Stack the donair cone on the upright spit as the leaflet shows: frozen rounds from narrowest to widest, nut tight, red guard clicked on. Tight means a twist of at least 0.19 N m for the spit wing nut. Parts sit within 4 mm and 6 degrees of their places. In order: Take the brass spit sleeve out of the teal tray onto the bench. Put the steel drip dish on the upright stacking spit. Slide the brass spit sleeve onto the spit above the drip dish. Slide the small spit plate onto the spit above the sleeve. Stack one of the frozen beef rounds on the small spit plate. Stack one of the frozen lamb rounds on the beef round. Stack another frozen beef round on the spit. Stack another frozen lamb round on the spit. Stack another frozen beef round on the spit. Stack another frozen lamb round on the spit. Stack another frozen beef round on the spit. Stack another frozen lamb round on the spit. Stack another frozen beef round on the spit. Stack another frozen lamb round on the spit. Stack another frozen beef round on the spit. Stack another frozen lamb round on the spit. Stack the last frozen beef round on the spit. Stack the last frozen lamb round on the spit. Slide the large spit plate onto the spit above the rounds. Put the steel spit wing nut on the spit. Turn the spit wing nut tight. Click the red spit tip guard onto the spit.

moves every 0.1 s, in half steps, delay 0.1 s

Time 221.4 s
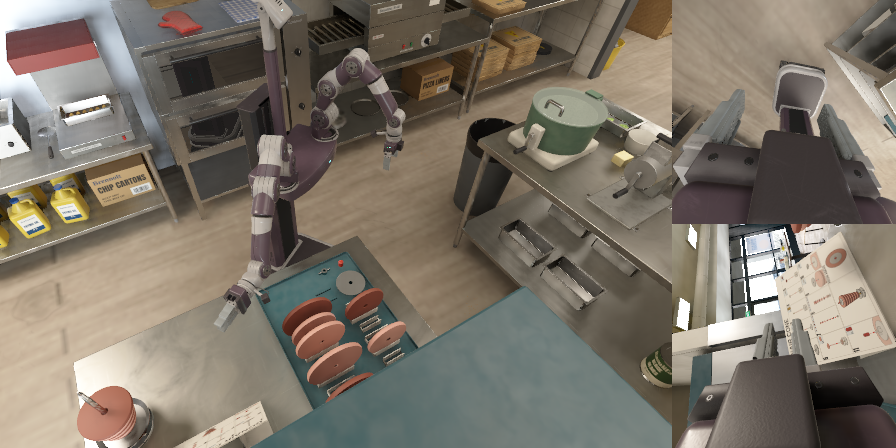C548 R418784398457507410503600507022e450738507 L568796613499600500457500410094e528687636

B525553511
B523548510
B520542508
B516534507
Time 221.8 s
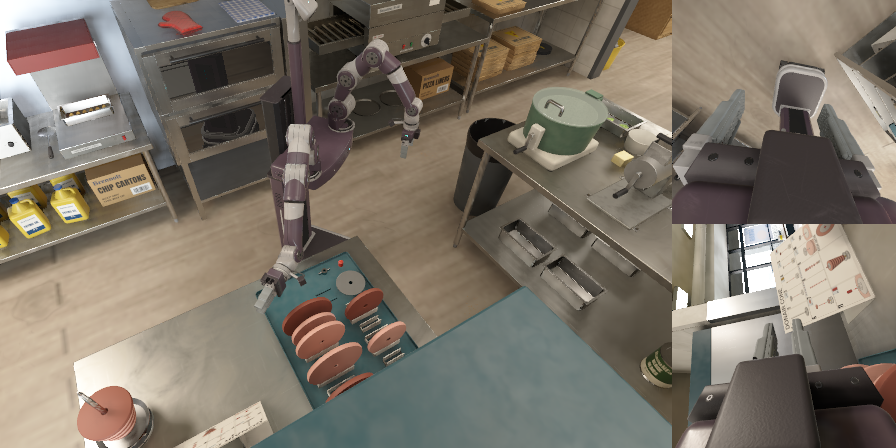C548 R444784413460507408503600507022e471738522 L587796632499600500460500408094e545687653

B512526506
B508517504
B504508501
B506501502
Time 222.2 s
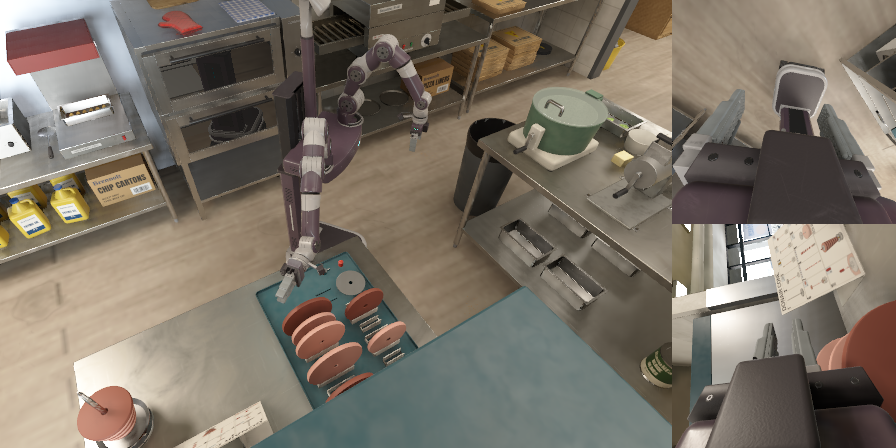C548 R455783420462507408503600507022e479738527 L595796641499600500461500408094e551687659

B515496506
B528493510
B541491514
B551489518
